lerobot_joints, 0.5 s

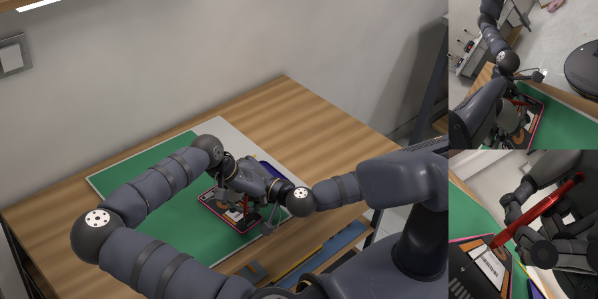R joints 68 24 -96 101 -26 -50 85, 608 68 836, 73 24 -64, 46 51 73, 0, tips 35 65 102, 20 42 63, 5 40 64, -10 38 59, -22 37 55. L joints 93 41 -97 102 115 -59 -51, 474 73 851, 8 4 -100, 24 97 5, 0, tips 17 -34 106, 19 -53 108, 7 -45 62, -10 -43 56, -22 -42 51. Torso joints 566. Base. Camera -283 470 1796, 69 -31 -66, -39 -92 2
{"right_j1.pos": 68.5, "right_j2.pos": 24.1, "right_j3.pos": -96.2, "right_j4.pos": 101.5, "right_j5.pos": -25.8, "right_j6.pos": -50.3, "right_j7.pos": 84.6, "right_grip.pos": 0, "right_thumb_x.pos": 34.6, "right_thumb_y.pos": 65.0, "right_thumb_z.pos": 102.2, "right_index_x.pos": 20.1, "right_index_y.pos": 42.3, "right_index_z.pos": 63.3, "right_middle_x.pos": 5.4, "right_middle_y.pos": 40.3, "right_middle_z.pos": 64.3, "right_ring_x.pos": -9.7, "right_ring_y.pos": 38.0, "right_ring_z.pos": 58.8, "right_little_x.pos": -22.0, "right_little_y.pos": 37.3, "right_little_z.pos": 54.5, "left_j1.pos": 93.3, "left_j2.pos": 40.7, "left_j3.pos": -96.8, "left_j4.pos": 102.2, "left_j5.pos": 114.9, "left_j6.pos": -58.7, "left_j7.pos": -51.5, "left_grip.pos": 0, "left_thumb_x.pos": 17.4, "left_thumb_y.pos": -34.2, "left_thumb_z.pos": 106.4, "left_index_x.pos": 18.9, "left_index_y.pos": -53.3, "left_index_z.pos": 107.8, "left_middle_x.pos": 6.8, "left_middle_y.pos": -45.0, "left_middle_z.pos": 62.4, "left_ring_x.pos": -9.8, "left_ring_y.pos": -43.0, "left_ring_z.pos": 56.3, "left_little_x.pos": -21.6, "left_little_y.pos": -41.5, "left_little_z.pos": 50.7, "t1.pos": 566.3, "forward.pos": 0.0, "left.pos": 0.0, "turn_left.pos": 0.0}

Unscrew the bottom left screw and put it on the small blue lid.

{"right_j1.pos": 68.8, "right_j2.pos": 24.1, "right_j3.pos": -96.2, "right_j4.pos": 101.7, "right_j5.pos": -25.3, "right_j6.pos": -50.4, "right_j7.pos": 84.4, "right_grip.pos": 0, "right_thumb_x.pos": 34.5, "right_thumb_y.pos": 65.2, "right_thumb_z.pos": 102.2, "right_index_x.pos": 20.2, "right_index_y.pos": 41.8, "right_index_z.pos": 64.0, "right_middle_x.pos": 5.4, "right_middle_y.pos": 40.0, "right_middle_z.pos": 64.2, "right_ring_x.pos": -9.7, "right_ring_y.pos": 38.0, "right_ring_z.pos": 58.7, "right_little_x.pos": -21.7, "right_little_y.pos": 37.4, "right_little_z.pos": 54.7, "left_j1.pos": 97.6, "left_j2.pos": 43.2, "left_j3.pos": -102.1, "left_j4.pos": 108.0, "left_j5.pos": 107.2, "left_j6.pos": -50.0, "left_j7.pos": -32.1, "left_grip.pos": 0, "left_thumb_x.pos": 18.1, "left_thumb_y.pos": -39.1, "left_thumb_z.pos": 103.5, "left_index_x.pos": 19.9, "left_index_y.pos": -47.4, "left_index_z.pos": 104.8, "left_middle_x.pos": 6.6, "left_middle_y.pos": -45.0, "left_middle_z.pos": 62.8, "left_ring_x.pos": -9.9, "left_ring_y.pos": -43.0, "left_ring_z.pos": 56.6, "left_little_x.pos": -21.7, "left_little_y.pos": -41.6, "left_little_z.pos": 51.7, "t1.pos": 563.7, "forward.pos": 0.0, "left.pos": 0.0, "turn_left.pos": 0.0}
